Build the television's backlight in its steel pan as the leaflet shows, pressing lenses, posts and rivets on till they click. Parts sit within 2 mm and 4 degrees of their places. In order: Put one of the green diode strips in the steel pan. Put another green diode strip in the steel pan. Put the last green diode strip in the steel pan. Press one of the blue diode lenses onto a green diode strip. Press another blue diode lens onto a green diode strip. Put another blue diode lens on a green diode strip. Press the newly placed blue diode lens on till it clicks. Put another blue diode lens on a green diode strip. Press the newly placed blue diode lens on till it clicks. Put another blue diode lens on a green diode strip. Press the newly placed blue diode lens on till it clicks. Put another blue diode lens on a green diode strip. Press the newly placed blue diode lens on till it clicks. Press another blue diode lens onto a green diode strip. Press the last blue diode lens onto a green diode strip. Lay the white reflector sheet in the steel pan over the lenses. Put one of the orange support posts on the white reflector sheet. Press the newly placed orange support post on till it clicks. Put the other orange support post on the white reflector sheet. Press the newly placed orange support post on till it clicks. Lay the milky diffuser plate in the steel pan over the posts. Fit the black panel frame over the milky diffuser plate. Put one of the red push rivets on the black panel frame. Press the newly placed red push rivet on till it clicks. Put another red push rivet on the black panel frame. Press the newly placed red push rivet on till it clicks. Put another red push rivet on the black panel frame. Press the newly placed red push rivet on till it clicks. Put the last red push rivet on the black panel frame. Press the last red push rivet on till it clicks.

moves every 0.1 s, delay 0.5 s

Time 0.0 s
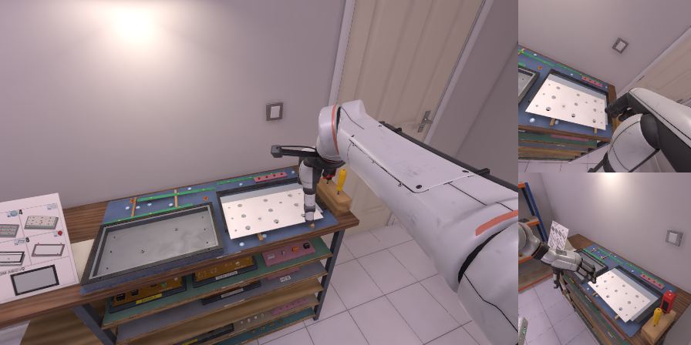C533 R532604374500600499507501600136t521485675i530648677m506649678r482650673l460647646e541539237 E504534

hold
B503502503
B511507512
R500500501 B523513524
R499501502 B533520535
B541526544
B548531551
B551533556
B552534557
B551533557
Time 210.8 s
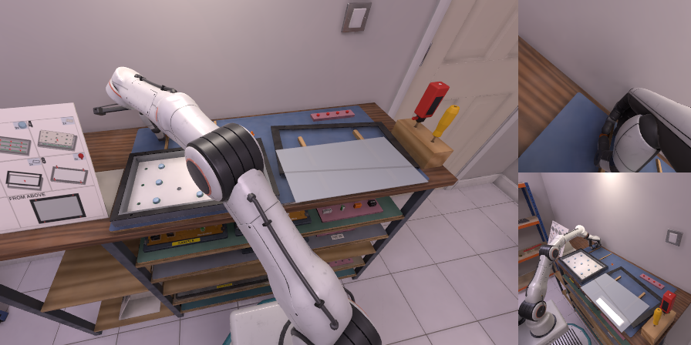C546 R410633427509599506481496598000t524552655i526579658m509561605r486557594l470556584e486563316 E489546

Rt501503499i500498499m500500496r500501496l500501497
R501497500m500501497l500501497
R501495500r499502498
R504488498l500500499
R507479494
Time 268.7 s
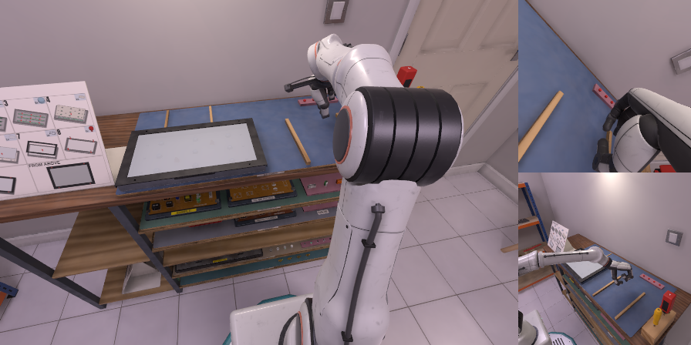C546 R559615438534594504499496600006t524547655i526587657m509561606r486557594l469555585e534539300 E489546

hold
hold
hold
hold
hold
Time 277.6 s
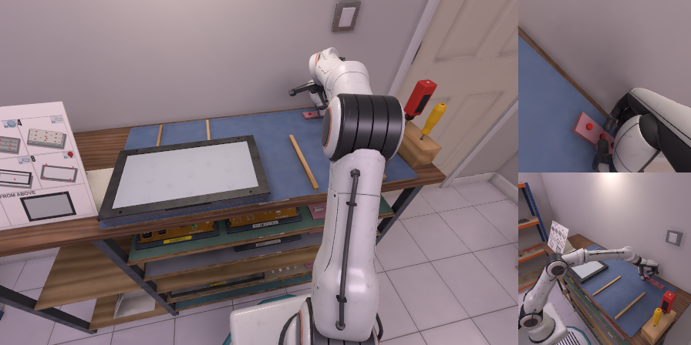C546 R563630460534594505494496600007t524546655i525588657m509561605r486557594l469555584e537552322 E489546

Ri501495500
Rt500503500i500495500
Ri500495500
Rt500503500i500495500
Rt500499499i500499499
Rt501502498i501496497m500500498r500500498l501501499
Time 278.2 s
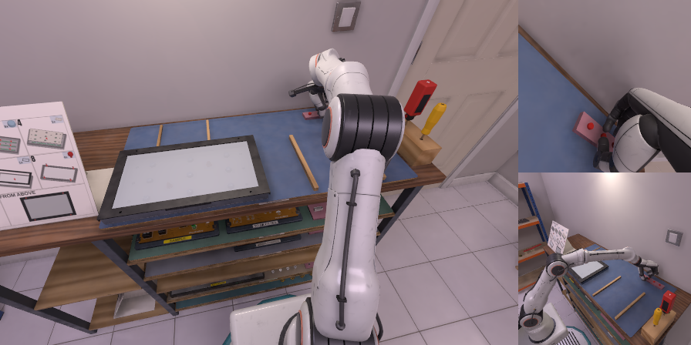C546 R563630460534594505494496600001t524551655i526584657m509561605r486557594l469555584e537552322 E489546

Rt501503498i501495497m500500495r500500496l501501496
Rr500500496
Rm500500495r500500496l501501496
Rm500500496r500500496l501501497
Rm500500496r500500496l500501497
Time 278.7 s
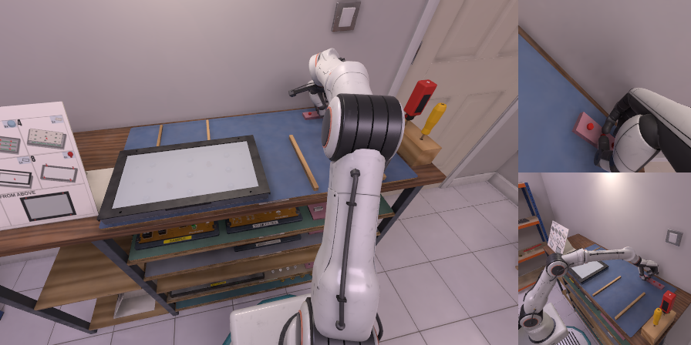C546 R563630460534594505494496600000t524553655i526580658m509561605r486557594l469555584e537552322 E489546

Rm500500496r500501496l500501497
Rm500500496r499501496l500501497
R500499499
R500498499m500501497r499501498l500501498
R500495499
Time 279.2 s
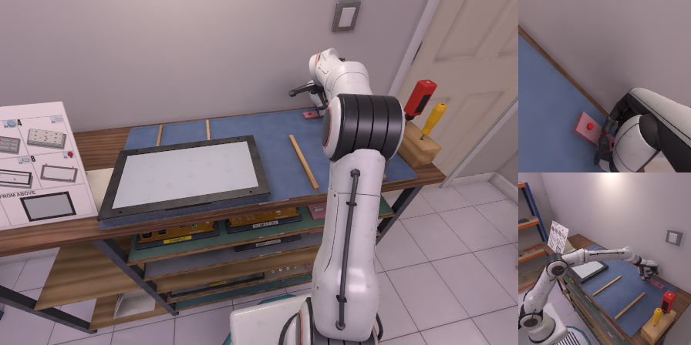C546 R563630460534594505494496600000t525552655i526580657m509562598r486557588l470557579e537552322 E489546

R500493499r500502498
R500490499
R499489498
R495484496
R489479492
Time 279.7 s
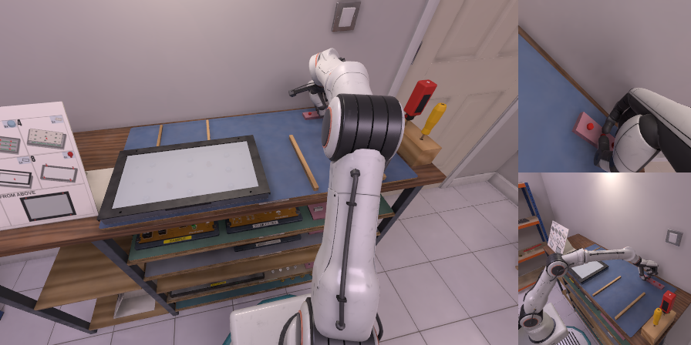C546 R563630460534594505494497600000t525552655i526580657m509562593r486558583l469558575e537552322 E489546

R478479485
R467483478
R460489475
R459494473
R458498472
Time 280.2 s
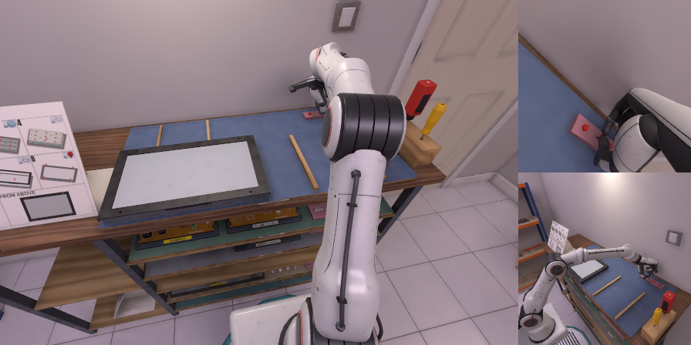C546 R562625460534594505494496600000t525552655i526580657m509563592r486560581l469559574e537551321 E489546

R457498473
R458499473
R458500473
R457500472
R457500472
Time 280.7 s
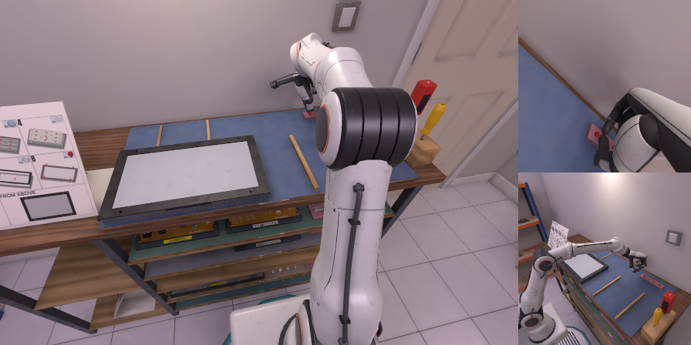C546 R545617449534594506494496600000t525552655i526580657m509563592r486560581l469559574e531543309 E489546

R459500473
R458500473
R458499473
R459499473
R460500474
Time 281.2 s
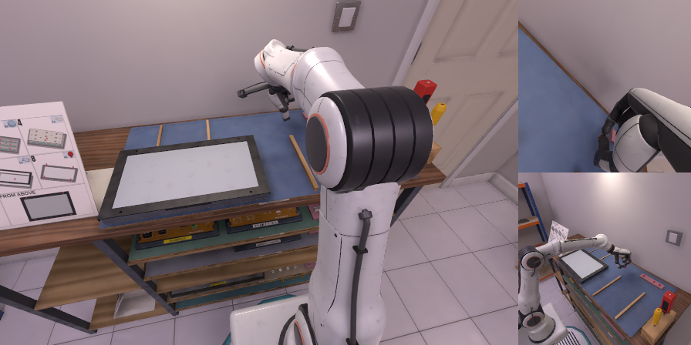C546 R522617434534594506494495600000t525552655i526580657m509563592r486560581l469559574e526538297 E489546

R462500475
R469500479
R477499484
R488500492
hold
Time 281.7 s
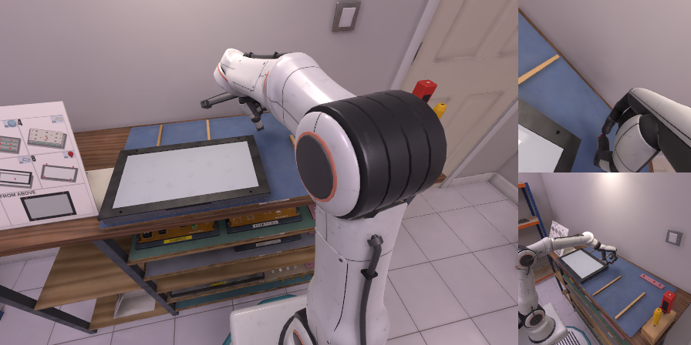C546 R499617420535594507494495600000t525552655i526580657m509563592r486560581l469559574e522536289 E489546

Rt500505497i501497498
hold
R501498499t500504498i500497499
Rt500502499i500497499m500500502r500500502l501499501
R499503500m500500503r500499503l501499502
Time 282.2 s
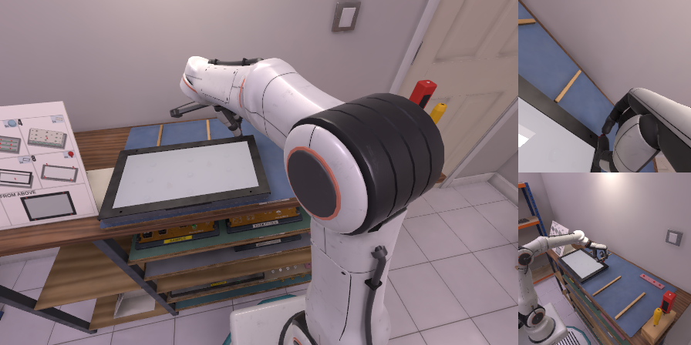C546 R484617411535594506494495600000t525552655i526580657m509563591r486560581l469559574e520535286 E489546

R497510501m500500504r500499503l501499503
R497512501
R498507500
R500504499
R501503499
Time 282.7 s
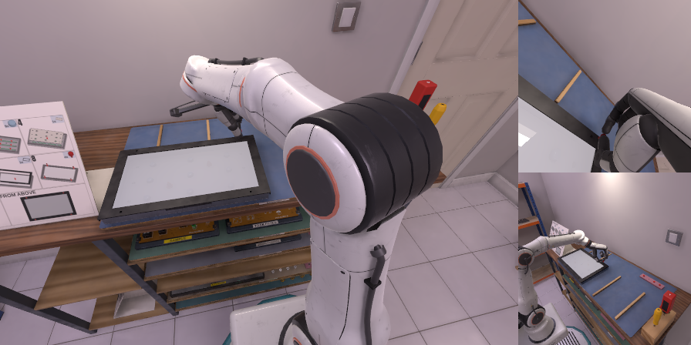C546 R484617411534594506494496600000t524553654i526580658m509563592r486560582l469559574e520535286 E489546

R501503499
R501502499
R501502499
R501503499
R501503499
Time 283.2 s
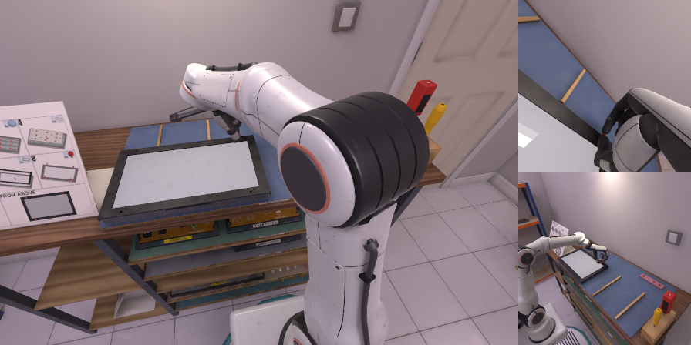C546 R482622411534594506494496600000t524552654i526580657m509563595r486559585l470558577e519536288 E489546

R501501499m500500501r500500501
hold
Ri501496498
hold
Rt500501500i500498499
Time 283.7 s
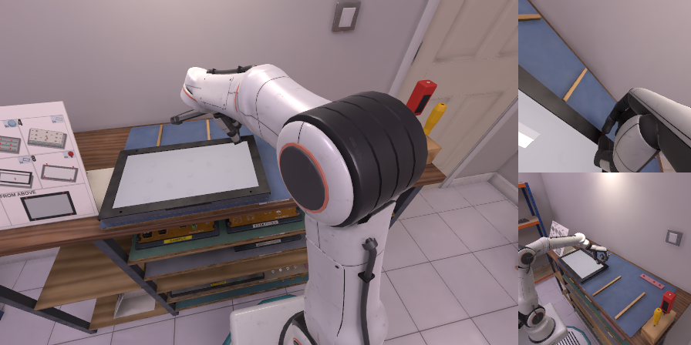C546 R482624411534594506494496600000t524553654i526580658m509563596r486559585l470558577e519536288 E489546

Rt500501500i499500500
Rt500499500i500501500
Rt500498500i500502500
Rt500497500i500503500
Rt500496500i499503500
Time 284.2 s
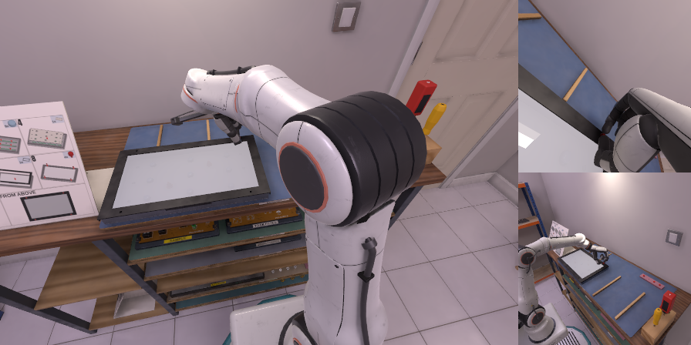C546 R482624411534594506494496600000t524553654i526580657m509563596r486559586l470558577e519536288 E489546

Rt500496500i499505500m500500503r500499503l500499502
Rl501498504
Ri500502499m500500503l500498505
Rm500500503r500500503l501499504
R502498500500500504500m500500503r500500503
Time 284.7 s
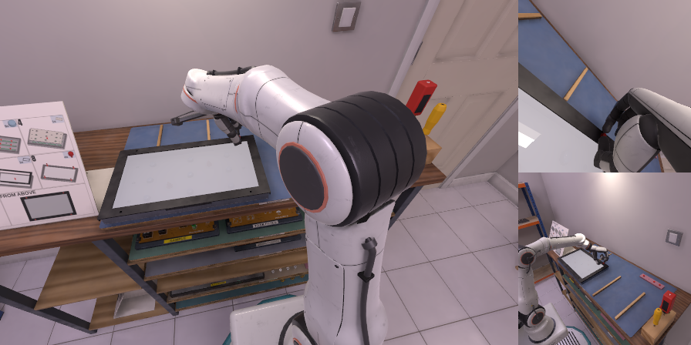C546 R482624411534594506494496600001t524551654i526583657m509563596r486559586l470558577e519536288 E489546

R503496499499500510500m499500503r500500503l500500502
R505495497499500514500m499500503r500500503
R505494495500500516500m500500503r500499502l500500501
R505495492500500516500
R506497487499500516500
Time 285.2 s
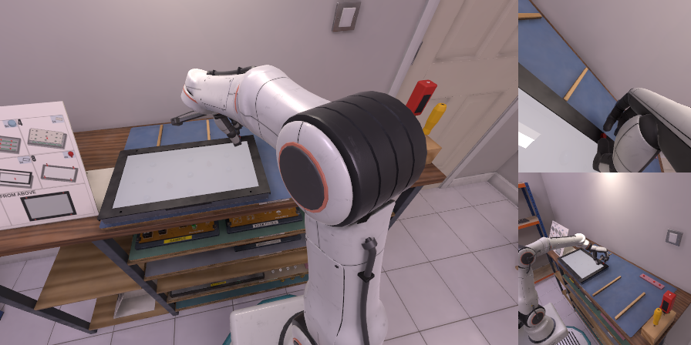C546 R482624411534594506494496600006t524547654i525587657m509562601r486558590l470555583e519536288 E489546

R505501488499500512500m500500501
R503505493500500506500
R501509498
R500511500
R500515499
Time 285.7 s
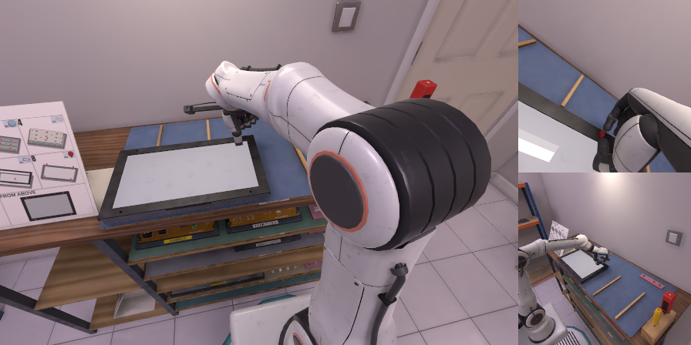C546 R483623408508600504495496600006t524547654i525587657m509562605r486557593l470555585e524534282 E489546

R500518498i499501503
R501520497i499502505
Ri499503506
R500515496i498504507
R500509496i498505508
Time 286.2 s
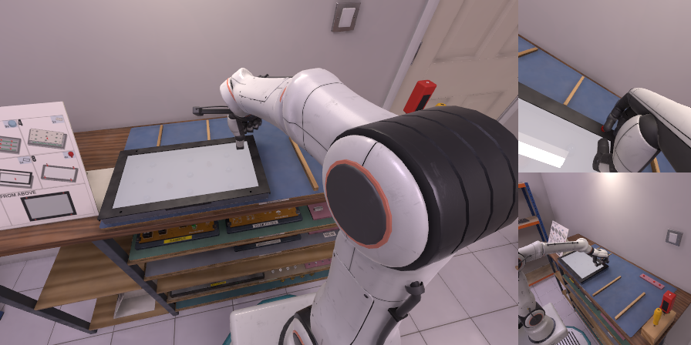C546 R483624407500600505495495600005t524547654i526585654m509562605r486557593l470555585e527533278 E489546

R500502496i498505508
R500496497i498505507
R501495498i498505505
R501497499i499504503
hold
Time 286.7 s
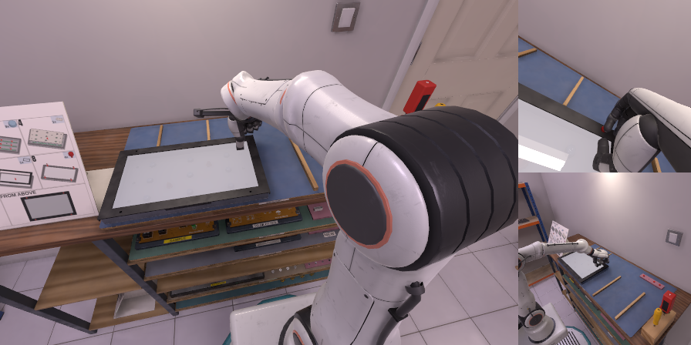C546 R483625407499600507495493600004t524547654i526584653m509562605r486557593l470555585e527533278 E489546

Ri500502500
Ri500501499
R506498504500501499500
R517495512500502498500i500499498
R527494520500504497500i500498497
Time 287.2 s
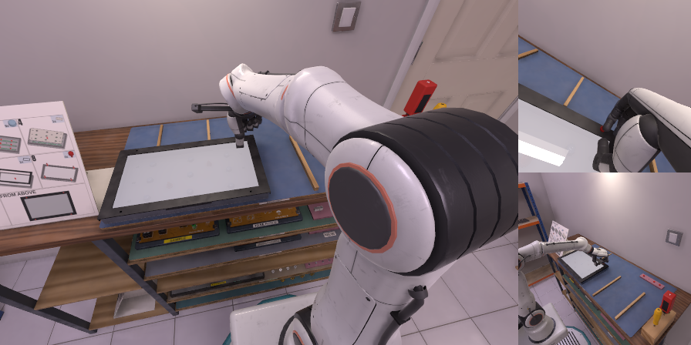C546 R483622406500600504495496600007t524547654i524588660m509562605r486557593l470555585e527533277 E489546

R535496526500505495500
R539499528500505494500i500498499
R541500529501505494500
R540500528501505494500
R540501529500505493500
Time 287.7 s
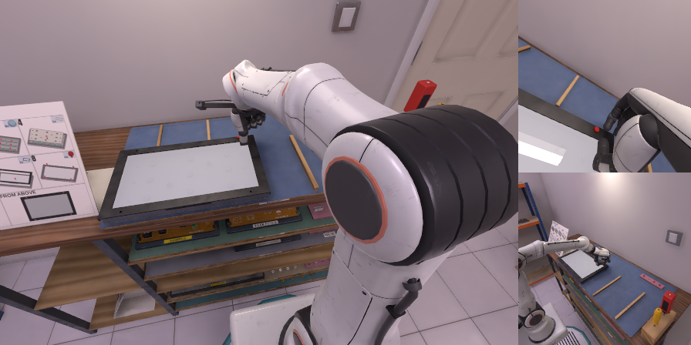C546 R488622410502600504497496600007t524547654i524589658m509562605r486557593l470555585e527533279 E489546

R540501529500505493500
R541501530501505494500
R540501529501504494500
R540501529500505493500
R540501529500505493500
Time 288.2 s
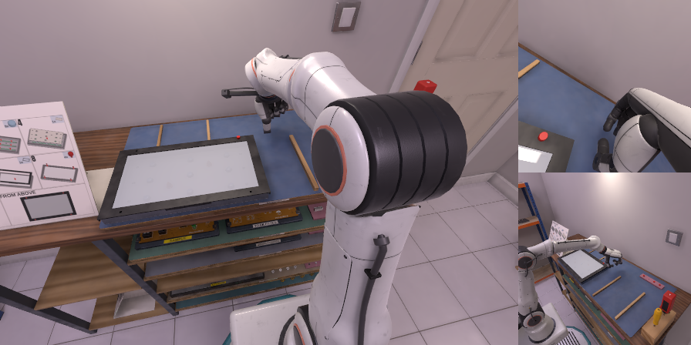C546 R509621425512599502506497600006t524547654i525587657m509562605r486557593l470555585e526535289 E489546

R539501529500505494500
R539501529500505494500
R538501529501505494500
R534501525501504494500
R527500519500503495500
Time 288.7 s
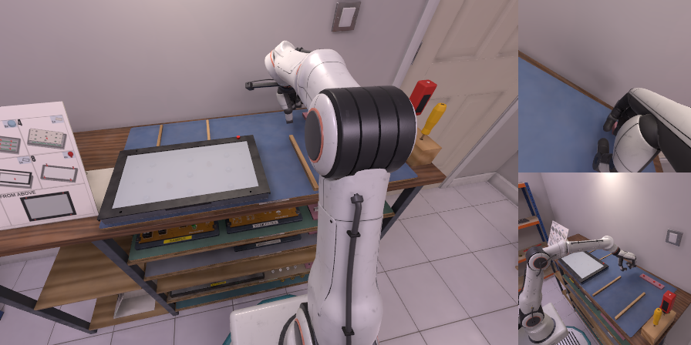C546 R532622441523597499515497599006t524547654i525587657m509562605r486557593l470555585e527541305 E489546

R517499512
R507499505501500498500
hold
R499499499501500499500
hold
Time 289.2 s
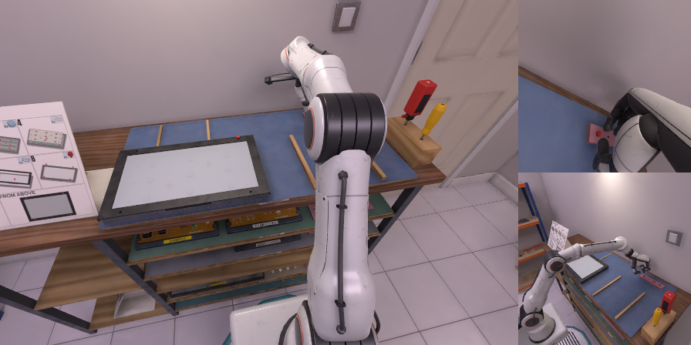C546 R552624456532595495523497597006t524547654i525587657m509562605r486557593l470555585e530551321 E489546

hold
R497506499
R494514499
R494515499
R497510499
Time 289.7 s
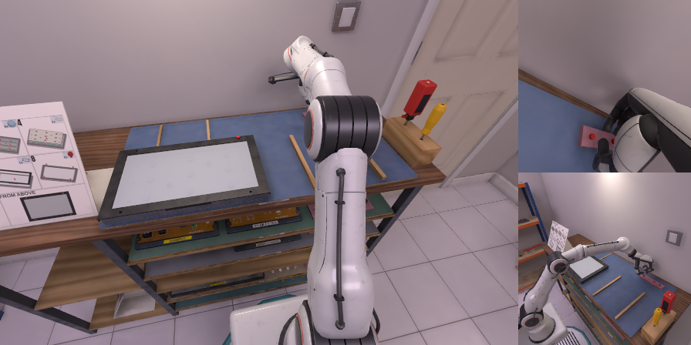C546 R555624458534594495524496597006t524547654i525587657m509562605r486557593l470555585e531554324 E489546

R500505500
R500503500
R500501499
hold
hold
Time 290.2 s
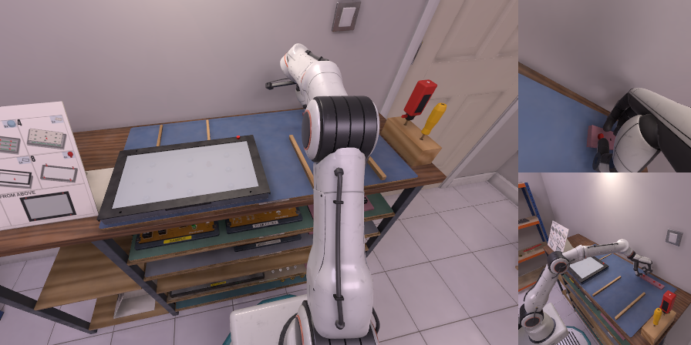C546 R553629458534594495524496597006t524547654i525587657m509562605r486557593l470555585e530554324 E489546

Rt500502500i500497499
Rt501504501i501494500
hold
Rt500504500i501495500
Rt500503500i501494500
Rt499503500
Rt500499499i500499499
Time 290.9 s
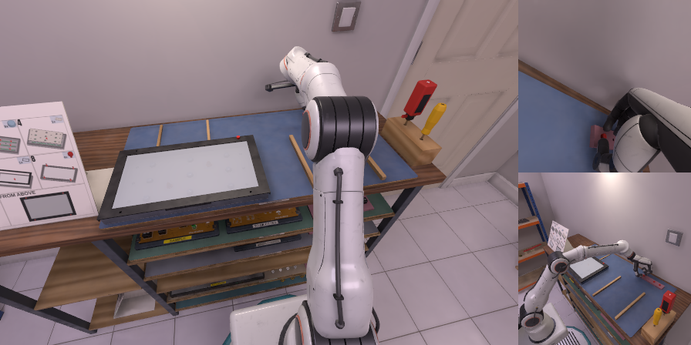C546 R553630458534594495524496597005t524547654i525586657m509562605r486557593l470555585e530554325 E489546

Rt500502498i500497498m500500499r500500499l501500499
Rt500503497i500496497m500499495r500500496l501501496
hold
Rm500500495r500500496l501501496
Rm500500495r500500496l501501497
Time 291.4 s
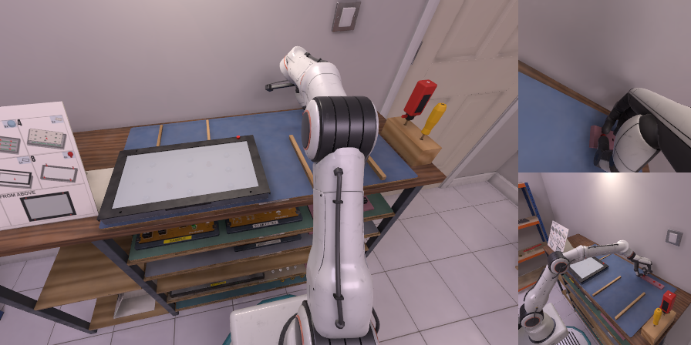C546 R553630458534594496524496597000t524552656i526580658m509562605r486557593l470555585e530554325 E489546

Rr499500496l500501497
Rm500500496r499501496l500501497
Rm500500496r500501496l500501497
R501498499
R501495498m500501497r500502498l500501498
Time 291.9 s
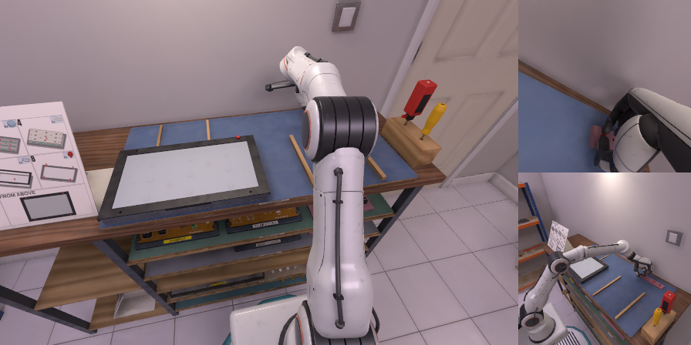C546 R553630458534594495524496597000t524552654i526580657m509561600r486557589l470556580e530554325 E489546

R500493498
R500491499
R499489499t501503499m500501499r499501499
R497482494500501500500
R493477486500502500500t501503499
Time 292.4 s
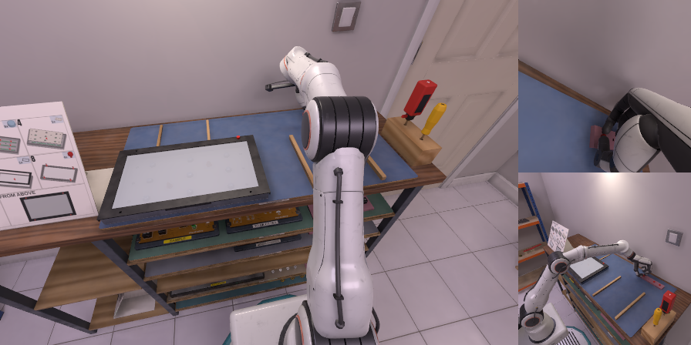C546 R553630458534594495524496597000t524552654i526580657m509562593r486558583l470558576e530554325 E489546

R487478473500503500500i500498500
R480483462500504500500t499502502i500498502m499499515r500497512l501497510
R477489456500505500500t499502502
R476495453499506500500t499503501
R476498452498506500500t500501500i500498499m500500503
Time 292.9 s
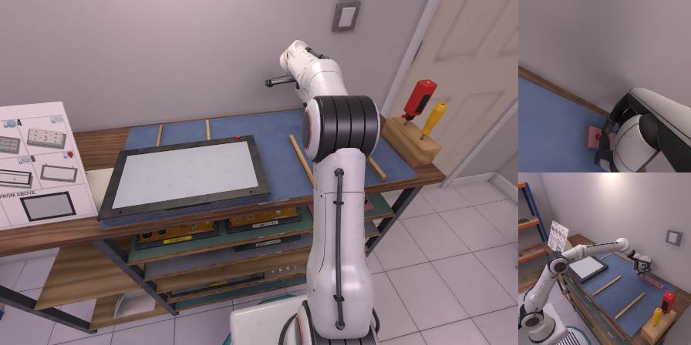C546 R552625457534594495524496597000t525554653i526576655m509563591r486560582l469559574e530553323 E489546

R480499462498505500500t501503498i501495497m500500498r500501498l501500498
R490500481t501502499i501496498m500499495r500500496l501500496
Rr500500496
R501500500m500500496r500500496l500501497
Rt500502499m500501497r500501497l500501497
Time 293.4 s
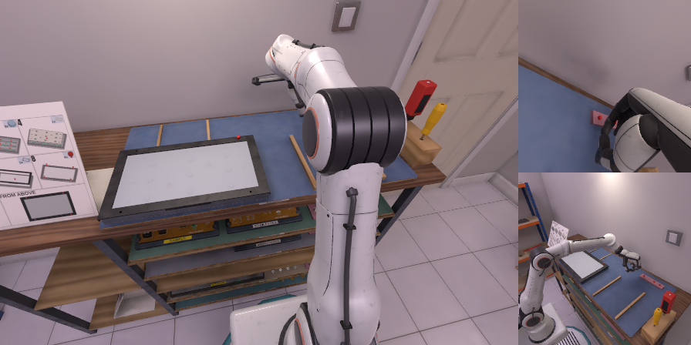C546 R542617437534594494532495595000t524557655i526576658m509562605r486557593l470556584e527542306 E489546

R501499499500500500500
R506499509t500500499i500500499r500501500l501500500
R514499522t500495500i499506500m500500503r500500503l501500502
R521500534500501500500t500491501i499512500r500500506l500500502
R526500542t500491500i498512500m500500503r500499506l500499502
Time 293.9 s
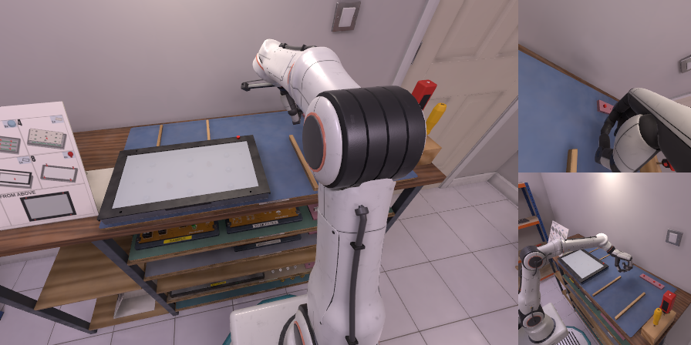C546 R537617428533594491536496593000t525557655i527574657m509561600r486557589l470556580e526539300 E489546

R527502544501501500500t500494500m500500503r500500503l500500502
R527504544501501500500m500500503r500500501l500500502
R521510534m500500503l500500503
R515515523
R508512511i500499500
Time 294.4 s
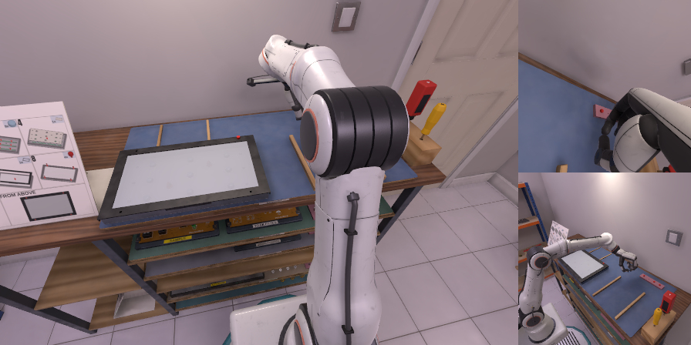C546 R542617437533594490537497593000t524552655i526580657m509562601r486557590l470557580e526543308 E489546

Rl501499501
hold
R499498499
hold
hold
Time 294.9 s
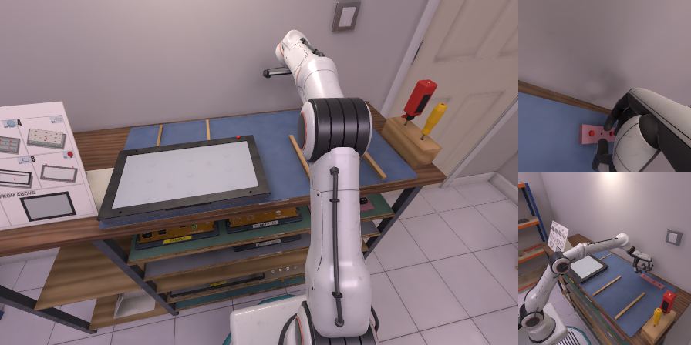C546 R554622456533594489538498592007t524546655i525588657m509562605r486557594l469556584e529557327 E489546

R497507500
R494514501
R495515501
R498510500
R500505499
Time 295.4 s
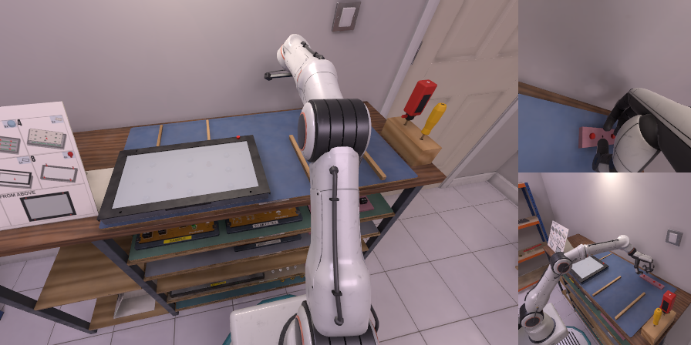C546 R555623457533594490538496592007t524546655i525587657m509562605r486557594l470555585e529557327 E489546

R500503499
hold
hold
Rt500503500i500498500
Rt500505500i501495500
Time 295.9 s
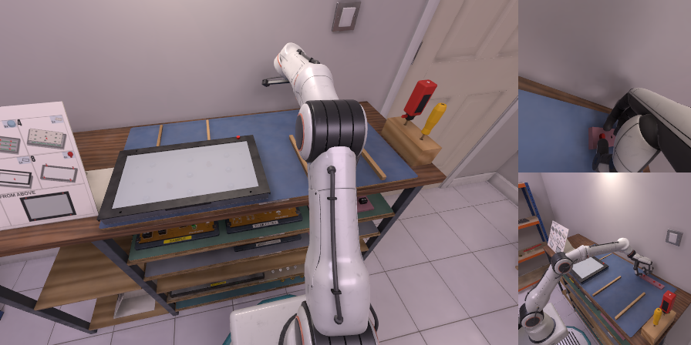C546 R553630458533594490538496592007t524546655i525587657m509562605r486557594l470555585e528558328 E489546

hold
Rt500503500i501495500
Rt500503500i500495500
Ri500495500
Rt500503500i500495500
Rt500500499i500499499
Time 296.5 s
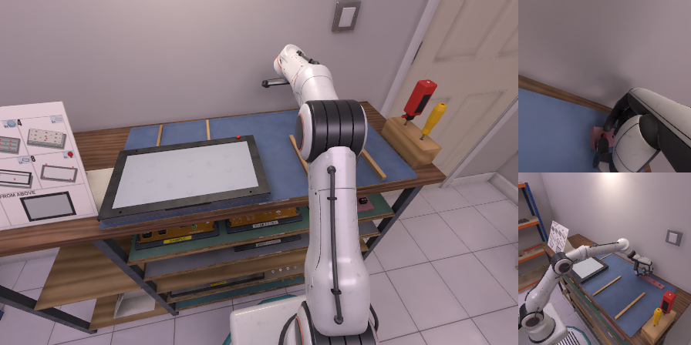C546 R553630458533594490538496592002t524550655i526585657m509562605r486557594l470555585e528558328 E489546

Rt501502498i501496497m500500498r500500498l500501498
Rt500503498m500500495r500500496l501500496
Rt500504498i501495498r500500496l501501496
Rm500500495r500500496l501501496
Rm500500496r500500496l501501496
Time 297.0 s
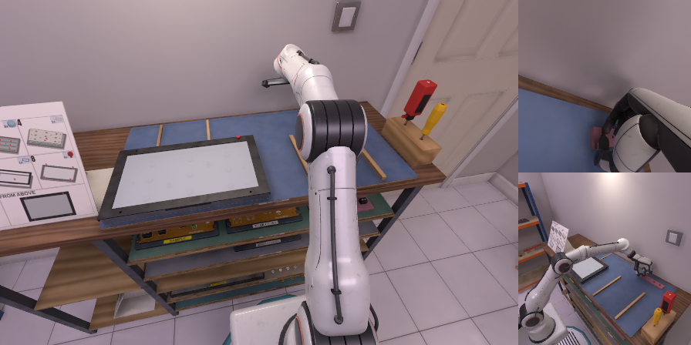C546 R553630458533594490538496592000t524552655i526580658m509562605r486557594l470555585e528558328 E489546

Rm500500496r500500496
Rm500500496r500501496l500501497
Rm500500496r500501497l500501497
R500498499
R500497499m500501497r499502498l500501498
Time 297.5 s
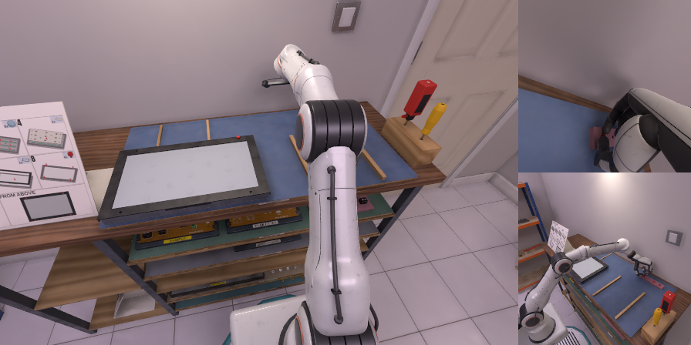C546 R553630458533594490538496592000t524552655i526580657m509562599r486557588l470557580e528558328 E489546

R500495499
R500493499
R500491499r500501499
R500489498
R497483494500501500500
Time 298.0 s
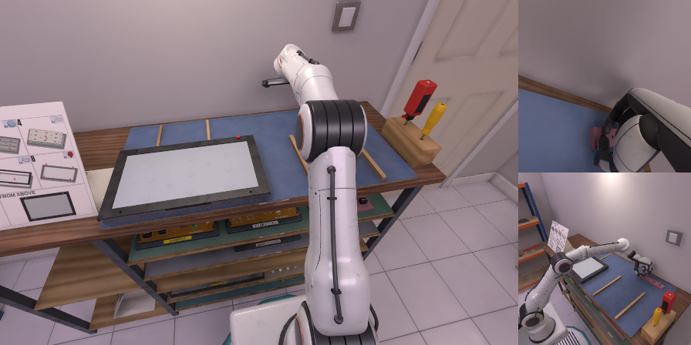C546 R553630458533594490538496592000t524552655i526580657m509562593r486558583l470558575e528558328 E489546

R493478486
R487478473500502500500
R481483461500503500500
R476489455500504500500
R475494453499504500500
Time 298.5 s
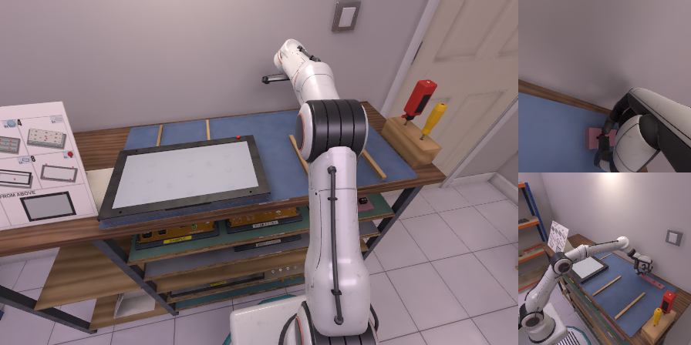C546 R553626458533594490538496592000t524552655i526579657m509563591r486560582l469559574e528557328 E489546

R475498453499504500500
R476500453498504500500
R476500452498504500500
R475500452498504500500
R475500452498504500500
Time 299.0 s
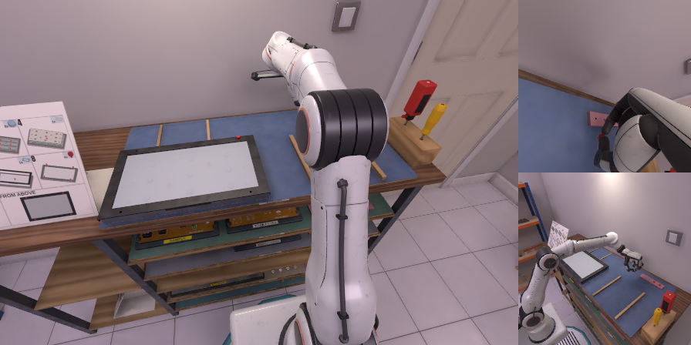C546 R543617440533594490543495590000t524552655i526579657m509563591r486560582l469559574e526546314 E489546

R476500453498504501500
R476500452498504501500
R476500452498504500500
R476500453498504500500
R475500453498504501500
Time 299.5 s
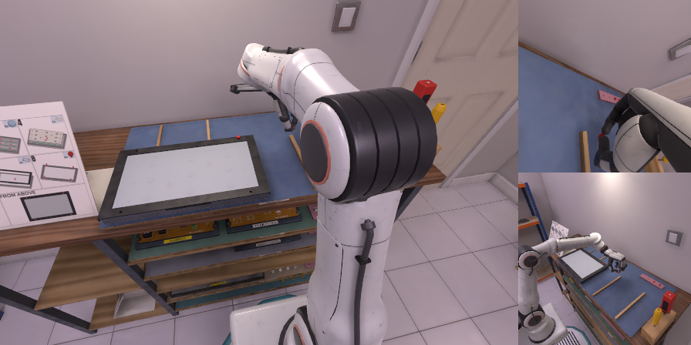C546 R530617415532594488548495587000t524552655i526579657m509563591r486560582l469559574e524537294 E489546

R475500452498505501500
R476500452498505500500
R476501453498504500500
R476501454498504501500
R476500454498504501500
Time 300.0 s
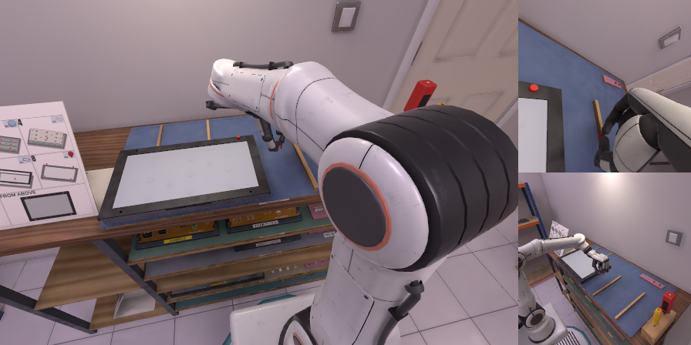C546 R516617389531594486554495584000t524552655i526579657m509563591r486560582l469559574e526533278 E489546

R477500456498504501500
R481500464497503500500
R486500473497502500500
R493501485
R498500495498501501500
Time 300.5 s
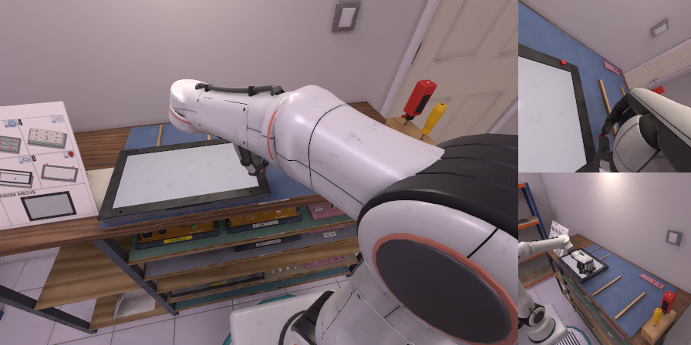C546 R503617364530594484560494579000t524552655i526579657m509563591r486560582l469559574e531532267 E489546

hold
hold
R501500500t502504499
hold
R501501500
